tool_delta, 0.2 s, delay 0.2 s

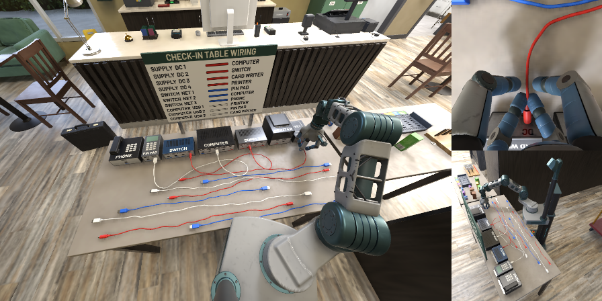R 448 689 536, 1 100 0, -81 1 59, 17, tips 0 -25 157, 25 0 157, 0 11 158, -10 0 158. Base. Head 16 54. Camera 721, 0 81 59, 100 0 0

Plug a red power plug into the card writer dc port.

R493509501488489500485i500500500m500487493r508500495 B500500500
